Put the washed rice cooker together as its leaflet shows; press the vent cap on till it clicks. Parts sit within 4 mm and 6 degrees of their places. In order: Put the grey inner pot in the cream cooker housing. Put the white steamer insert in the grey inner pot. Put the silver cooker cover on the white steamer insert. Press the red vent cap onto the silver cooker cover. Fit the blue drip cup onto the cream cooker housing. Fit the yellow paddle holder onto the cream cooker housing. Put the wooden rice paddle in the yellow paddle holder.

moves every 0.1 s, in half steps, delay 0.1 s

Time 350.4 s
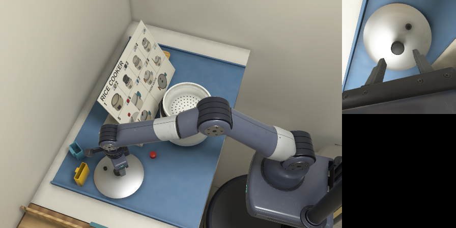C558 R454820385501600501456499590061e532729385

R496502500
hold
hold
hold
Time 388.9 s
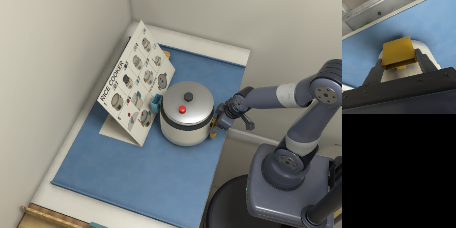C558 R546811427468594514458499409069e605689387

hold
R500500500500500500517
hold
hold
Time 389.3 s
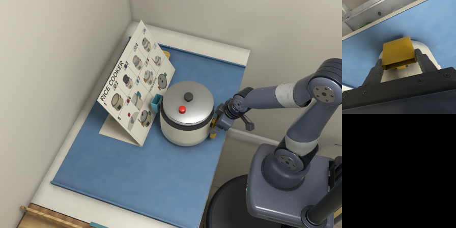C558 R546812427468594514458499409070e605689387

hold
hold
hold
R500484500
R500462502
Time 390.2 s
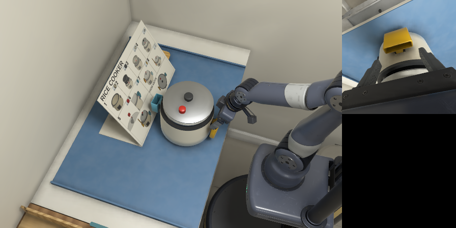C558 R546798429467593514458499409086e616690378

R476424593504498506500
R471450611504498508500
R470476622504498508500
R470492624504498508496
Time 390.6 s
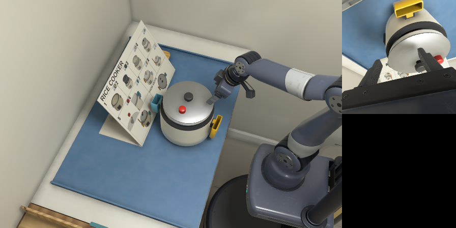C558 R540780450461591516460499408082e609689383

R468498626506500510500
R468498626506500510500
R468498624506498510500
R468500624506498510495
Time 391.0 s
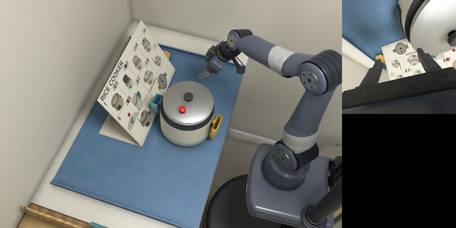C558 R533780473456588518461499408078e600690398

R470500622507498512500
R468500624507498512500
R466500624507498512500
R466504620506498510495
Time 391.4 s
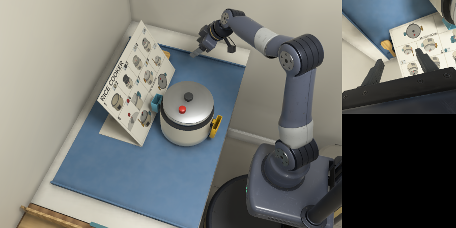C558 R525779503448583520463500407073e589700423

R459514616506500510500
R451528608505500512500
R440546595505498512500
R432564583506498510496
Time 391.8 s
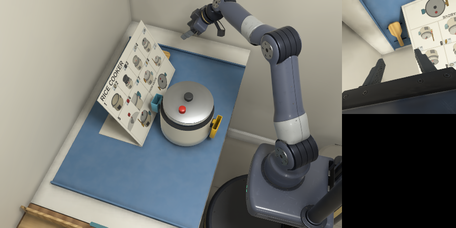C558 R515784527442578522464500407068e582715443

R425580562506498510500
R422588542504500510500
R423594530504500510500
R423596522504500510500
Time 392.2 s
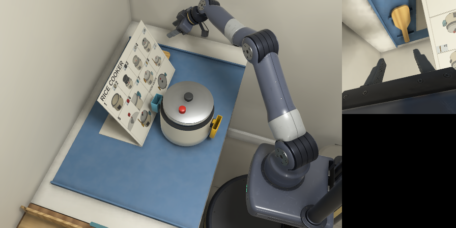C558 R501799539437574523466500406064e574729453

R427594517504500508500
R433586515504500506497
R448564510502500504500
R466542506
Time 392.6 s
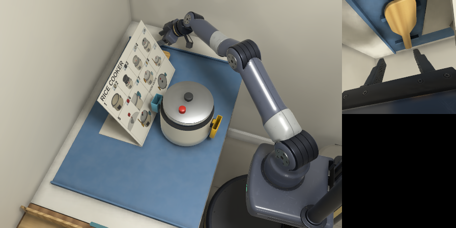C558 R485820544433570524466500406061e564753460

R484518501
hold
hold
hold
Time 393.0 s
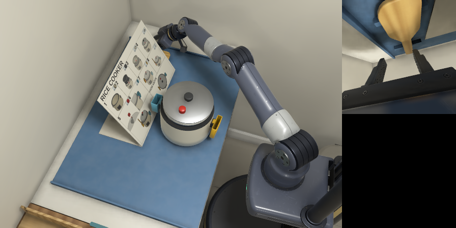C558 R481824544433570524466500406061e563757461

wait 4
R504496496
hold
hold
hold
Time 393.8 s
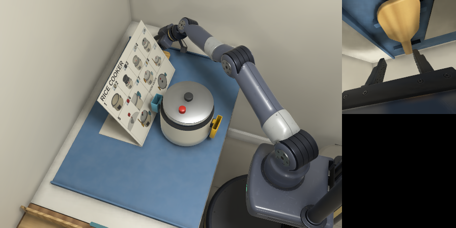C558 R482824544433570524466500406061e563756460

R494506494
R485516489500498502496
R478532491
R474542495500498502500
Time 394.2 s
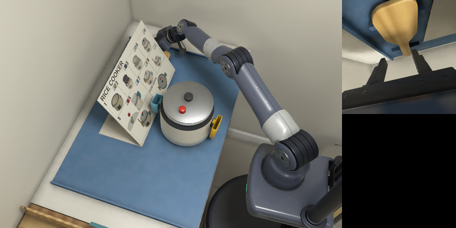C558 R479828543432569524467500406057e561760460

R478540497
R488526499
R496510500
hold
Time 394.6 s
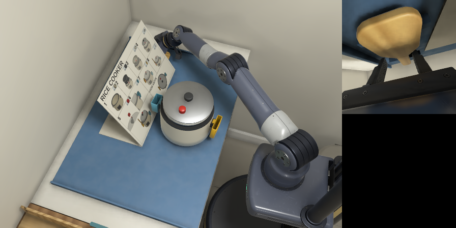C558 R475835542432569523467500405057e559767461

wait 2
R502496498500500500460
R502498498500500500460
R502498498500500500460
R502498500500500500460
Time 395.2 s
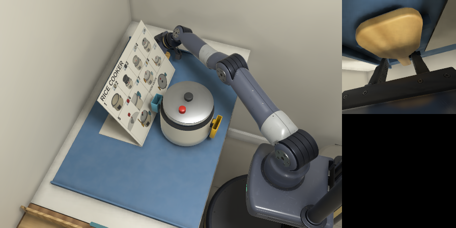C558 R475835542432569523467500405042e559767461

R502496500500500500463
hold
hold
hold
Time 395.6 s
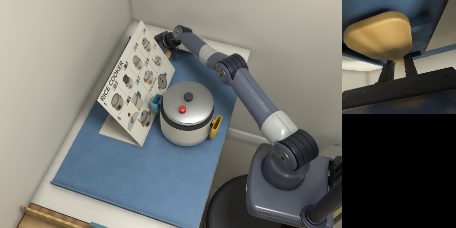C558 R475834543432569523467500405022e559768461

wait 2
R508484496
R518474493
R541472484
R565484473498500498500
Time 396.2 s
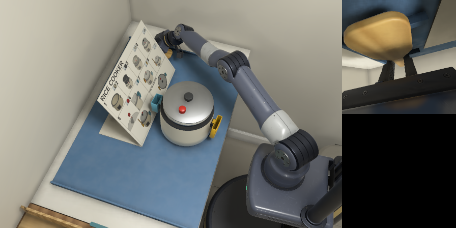C558 R480831541432569523467500405022e561759460

R586490466498500496500
R596498463498500490500
R600500461493498482500
R600502461491498474500
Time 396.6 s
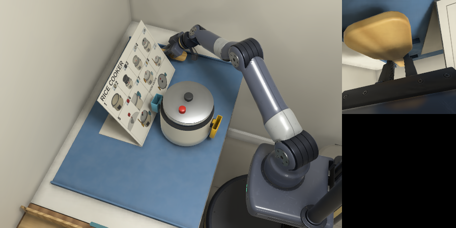C558 R499830535436574522467500405022e570741458

R594506463486500463500
R590510464482500451500
R598512463479500443500
R608514461477502439500
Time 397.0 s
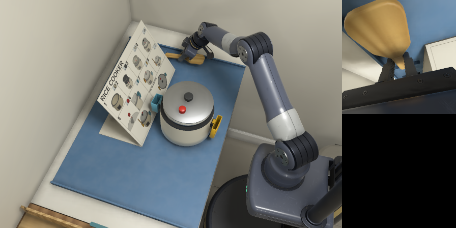C558 R520832527464592512468500405022e573733455

R612510461477502437500
R612508461477500435500
R608504461477500435500
R604504461477502435500
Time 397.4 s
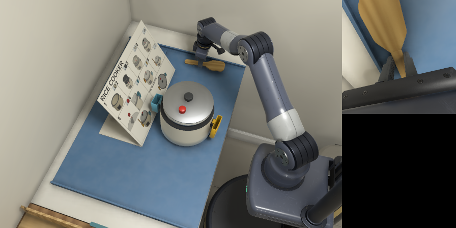C558 R543834519508600497468499405022e573734455

R600502463477502435500
R591500468479500437500
R573500475483500447500
R549496482488500463500
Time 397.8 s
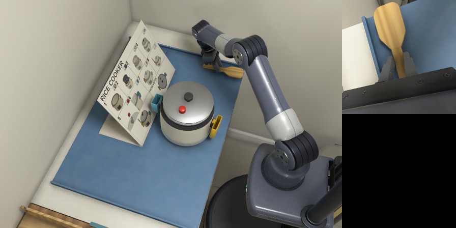C558 R562834513548586483468500405022e569741458

R524484489491500482500
R508468490492500502500
R497442476487498531500
R492424456481498557500
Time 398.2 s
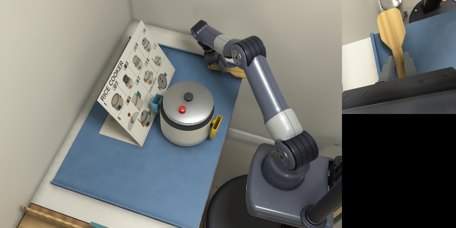C558 R565827510547586477469491405022e572737456

R487418447484498575500
R485420443488498585500
R483424443498502586500
R481426445510508586500
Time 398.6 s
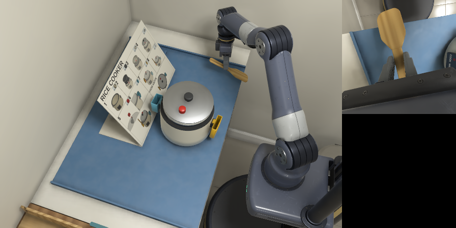C558 R562811498492595469483468407022e589714445

R482424449522514581500
R484418451532522581500
R488416451539530570500
R492414452545536560500
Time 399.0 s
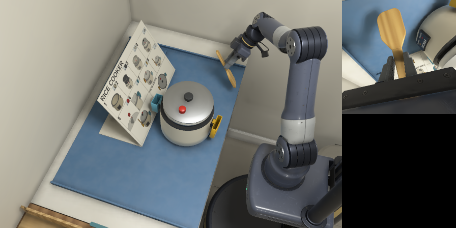C558 R559796489443581488486476404022e601701430

R494410450544540546500
R500412450540540534500
R502436460525530521500
R503458472515518511500
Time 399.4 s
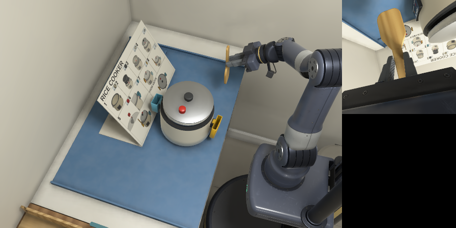C558 R559777477423555532461498408022e607690394

R499480488506508504500
hold
hold
hold
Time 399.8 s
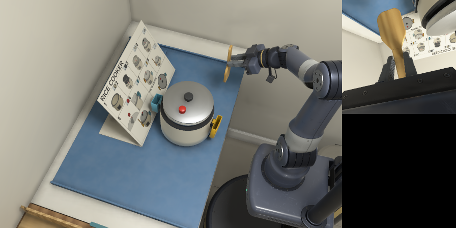C558 R559774476423553536457500410022e608689389

hold
hold
hold
R498500502
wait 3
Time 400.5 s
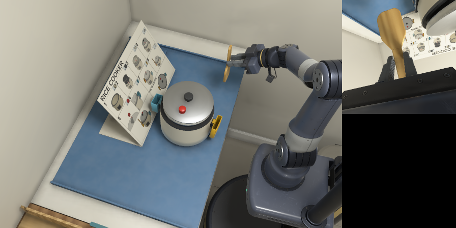C558 R558774476423553536457500410022e608689389

B500504500
B499516500
B498528500
B498532500
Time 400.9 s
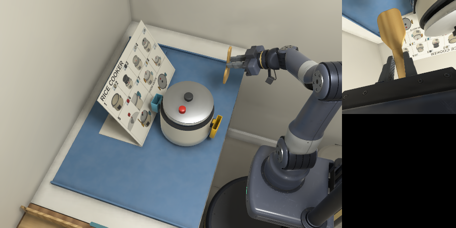C558 R557774470423553536458500409022e606689383

B499525500
B500513500
B500513500
B499524500
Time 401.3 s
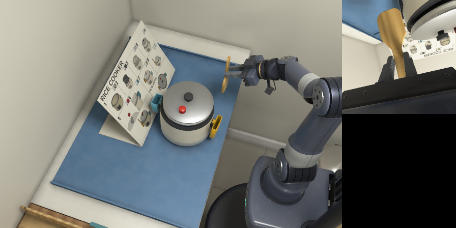C558 R555774462423553536457500410022e604689375

B498532500
B498529500
B499516500
B499511500
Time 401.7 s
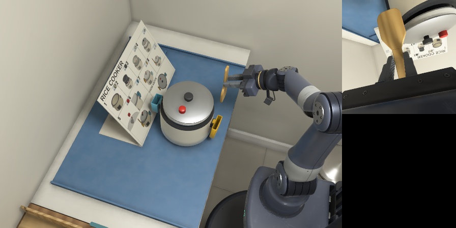C558 R553774450423553536457500410022e602689364

B499520500
B499531500
B499531500
B499519500
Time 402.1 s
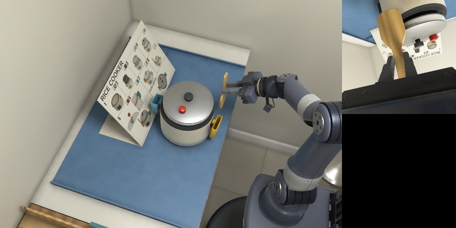C558 R551774440423553536457500410022e600689354

B499511500
B499517500
B498529500
B498532500
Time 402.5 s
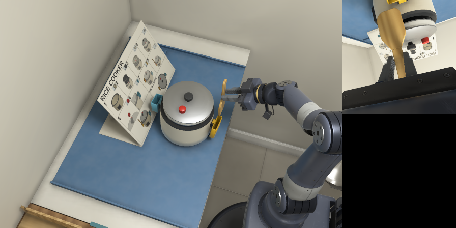C558 R550775435423553536458499409022e599689349

B499523500
hold
hold
hold
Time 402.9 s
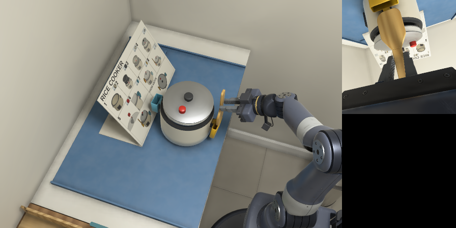C558 R548774427423553536457500410022e597689340

hold
hold
R494508502
R488518507498498500500
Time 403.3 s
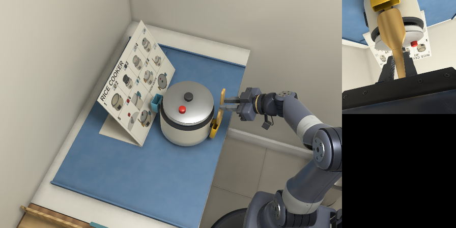C558 R548775427423553536457500410022e597689341

R492528504
R498534502502500502500
R502542498504502506500
R504550498504500508500
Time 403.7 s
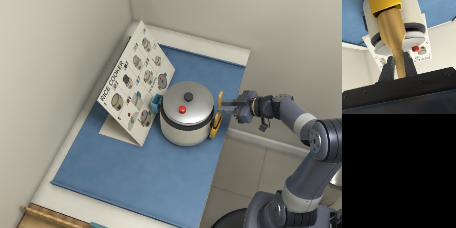C558 R546781427423552536458500409022e597690346

R506552498504500510500
R508552498504500510500
R506544496504500508500
R504534496502500506500
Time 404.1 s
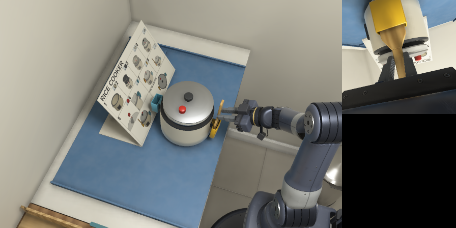C558 R548793427419545538458500409022e597693362

R502518498
hold
hold
hold
R500500500502496500500
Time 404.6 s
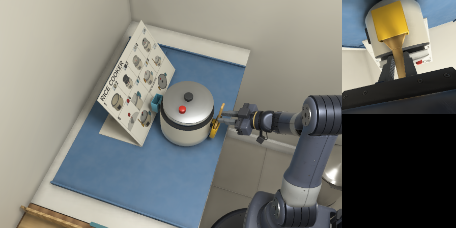C558 R548795426418544538458499409022e597694366

R502502498502492500500
R502502498500490502500
R502500500500490502500
R500502500
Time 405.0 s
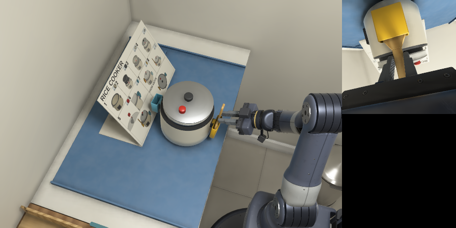C558 R549796426416543533463500407022e598695368

hold
hold
R500500500
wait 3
R500498500
hold
R498500500
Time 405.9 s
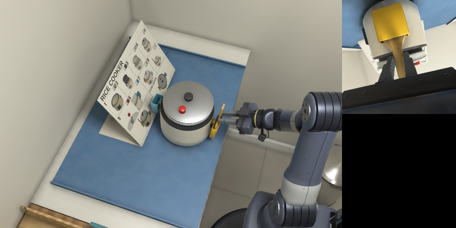C558 R549796426416543532465500406022e598695369

hold
R500502500
hold
hold
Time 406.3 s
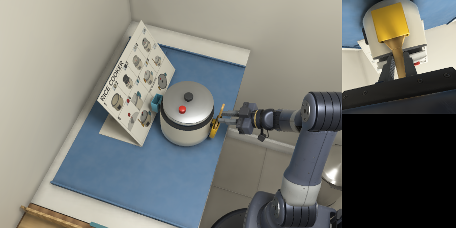C558 R548796427415543532465500406022e598696369

hold
R500500500500498498512
hold
R500500500500500500500
hold
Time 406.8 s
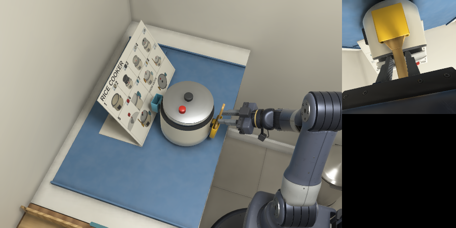C558 R548796427415543531465500406034e598696369

hold
hold
R512494493
R525486489500500498510
R539474484496502490500
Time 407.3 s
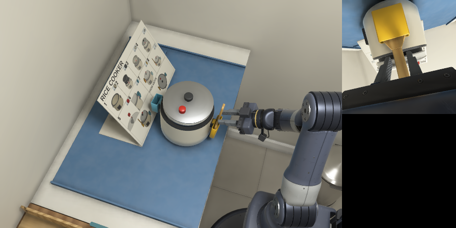C558 R550795426415543531465500406034e599695367

R547462484491504480522
R539456486489504475500
R530454493487504471519
R520454497487504469500
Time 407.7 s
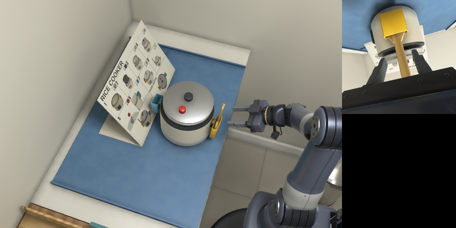C558 R559787423423557530463499407061e599690347

R518452499487506469519
R516450501487506471500
R516448501487506471510
R514452499489506476500
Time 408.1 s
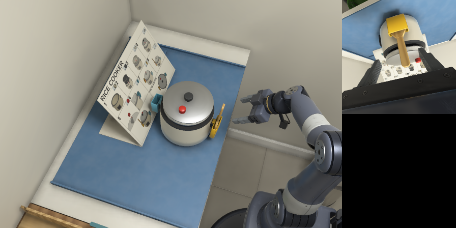C558 R563777423440575526459500409089e597689334

R510464500491504486500
R506480500
R502494502498500498500
hold
